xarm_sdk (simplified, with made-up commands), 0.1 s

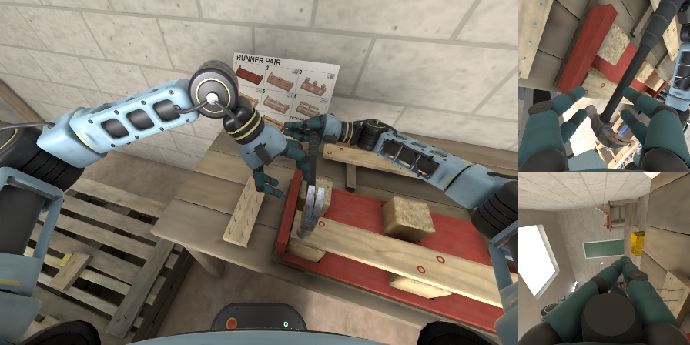R 589 -99 173, 21 98 -1, -8 0 -100, 0, tips 19 22 128, 19 31 141, -19 12 139, -19 -13 140. L 371 -63 202, -11 -57 -82, 26 -81 53, 49, tips 18 33 131, 19 -33 131, -19 -33 131, -19 33 131. Base. Head 0 50. Camera 131 -1 515, 63 0 -77, 0 -100 0
right.set_servo_cartesian([589.4, -98.8, 173.3, -90.7, 4.7, -12.4])
right.set_gripper_position(0)
right.move_thumb(18.6, 21.7, 127.8)
right.move_index(18.6, 30.8, 141.2)
right.move_middle(-18.6, 11.5, 139.5)
right.move_ring(-18.6, -12.6, 140.2)
left.set_servo_cartesian([371.4, -63.2, 202.3, 147.2, 13.9, 9.3])
left.set_gripper_position(376)
left.move_thumb(18.3, 32.9, 130.9)
left.move_index(18.6, -32.7, 131.3)
left.move_middle(-18.6, -32.5, 131.0)
left.move_ring(-18.6, 32.7, 131.2)
base.move(0.0, 0.0, 0.0)
head.move(0.1, 50.4)

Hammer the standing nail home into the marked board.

right.set_servo_cartesian([589.1, -98.9, 174.0, -91.5, 7.3, -12.4])
right.move_thumb(18.6, 54.0, 92.9)
right.move_index(18.6, -28.2, 121.2)
right.move_middle(-18.6, 3.0, 137.6)
right.move_ring(-18.6, -12.3, 140.0)
left.set_servo_cartesian([380.5, -71.0, 215.7, 145.5, 8.1, -0.5])
left.move_thumb(18.3, 32.6, 131.0)
left.move_index(18.6, -33.1, 131.3)
left.move_middle(-18.6, -32.9, 131.1)
left.move_ring(-18.6, 32.8, 131.2)
head.move(0.0, 50.4)
